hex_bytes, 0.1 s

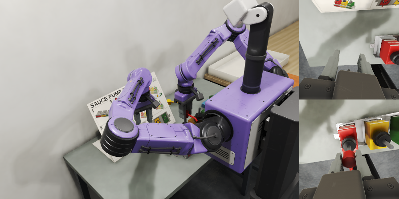R 112 723 985, 0 100 0, 73 0 69, 30. L -71 703 916, 0 100 0, 87 0 49, 43. Base. Camera 925, -4 54 84, 100 7 0

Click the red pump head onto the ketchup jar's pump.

8018018317FF7FF7F5C9D8008008008008008008A7800800800
